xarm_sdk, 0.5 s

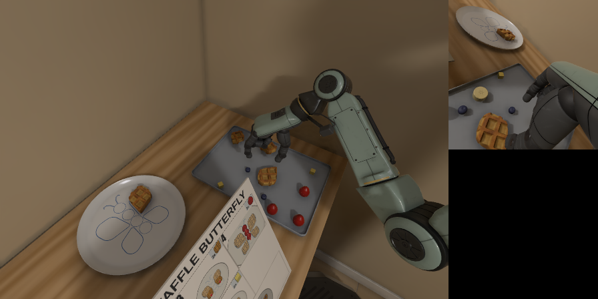R 525 53 84, -6 7 -100, 65 76 1, 44, tips 19 13 149, 19 100 150, 8 52 89, -13 48 79. Base. Camera 217 390 593, 57 -36 -74, -52 -85 2
arm.set_servo_cartesian([524.9, 52.5, 84.4, 179.3, -5.1, 139.9])
arm.set_gripper_position(323)
arm.move_thumb(19.4, 13.0, 148.6)
arm.move_index(19.2, 99.6, 149.6)
arm.move_middle(7.8, 52.1, 89.1)
arm.move_ring(-13.4, 48.3, 79.4)
base.move(0.0, 0.0, 0.0)

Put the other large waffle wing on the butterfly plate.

arm.set_servo_cartesian([519.3, 29.9, 69.9, 180.0, -3.0, 140.7])
arm.set_gripper_position(327)
arm.move_thumb(19.3, 12.7, 148.6)
arm.move_index(19.2, 100.2, 149.5)
arm.move_middle(7.8, 52.1, 89.2)
arm.move_ring(-13.5, 48.3, 79.4)
